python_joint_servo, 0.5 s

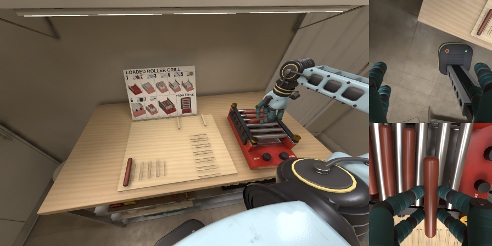R joints 62 113 -63 105 -79 88 13, 307 -552 171, 1 1 -100, -95 31 -1, 14, tips 19 -14 131, 19 16 131, -19 15 131, -19 -15 130. L joints 6 127 22 105 134 -103 116, 349 339 388, 0 0 -100, 0 -100 0, 112, tips 19 66 131, 19 -66 131, -19 -66 131, -19 66 131. Torso joints 718. Base. Head -28 46. Camera 122 -39 559, 61 -33 -72, -48 -88 0
right.servo_j([1.088, 1.966, -1.099, 1.839, -1.382, 1.532, 0.232])
right.gripper.move(0.014)
right.move_thumb(0.019, -0.014, 0.131)
right.move_index(0.019, 0.016, 0.131)
right.move_middle(-0.019, 0.015, 0.131)
right.move_ring(-0.019, -0.015, 0.130)
left.servo_j([0.108, 2.209, 0.385, 1.839, 2.342, -1.801, 2.027])
left.gripper.move(0.112)
left.move_thumb(0.019, 0.066, 0.131)
left.move_index(0.019, -0.066, 0.131)
left.move_middle(-0.019, -0.066, 0.131)
left.move_ring(-0.019, 0.066, 0.131)
torso.move(0.718)
base.move(0.000, 0.000, 0.000)
head.move(-0.495, 0.799)

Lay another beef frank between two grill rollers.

right.servo_j([1.115, 1.956, -1.156, 1.728, -1.408, 1.526, 0.232])
right.gripper.move(0.000)
right.move_thumb(0.019, -0.006, 0.128)
right.move_index(0.019, 0.002, 0.125)
right.move_middle(-0.019, 0.002, 0.126)
right.move_ring(-0.019, -0.003, 0.126)
left.servo_j([0.109, 2.207, 0.383, 1.843, 2.339, -1.799, 2.029])
torso.move(0.719)
